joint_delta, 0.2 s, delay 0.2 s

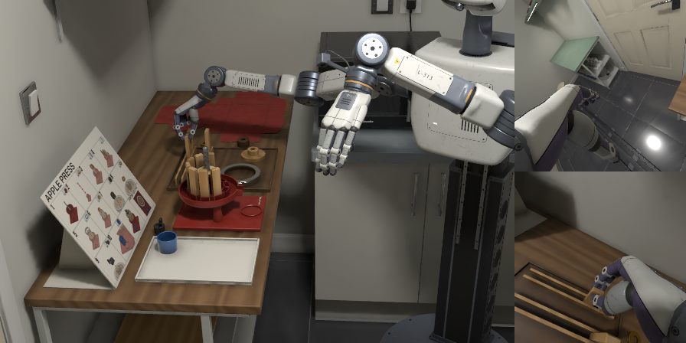R joints -34 60 72 47 71 -61 -10, 194 -894 103, 22 13 -97, 51 -86 0, 6, tips 15 35 124, 24 56 125, 7 57 125, -10 40 61, -21 39 55. L joints 102 1 -69 68 59 -98 61, 621 -71 417, 0 0 -100, -100 0 0, 96, tips 15 12 123, 21 -106 124, 4 -106 125, -13 -107 122, -28 -104 102. Torso joints 720. Base. Camera 1753 583 1059, -71 -54 -46, -59 81 -4

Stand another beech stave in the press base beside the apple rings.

R480502524526492480522494t503524490i497489496m499488494r500501497l500501498 L500501500501500500500500 B500500500
